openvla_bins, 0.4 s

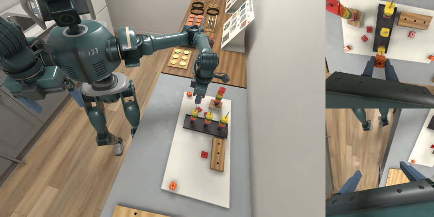R -302 -9 462, 1 58 81, 98 -15 9, 110. L 165 -46 731, 2 58 81, -34 77 -54, 28. Base. Camera 1659, -1 -58 -81

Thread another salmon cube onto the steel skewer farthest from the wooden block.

128 128 128 128 128 128 255 120 130 127 127 123 123 56 128 128 128
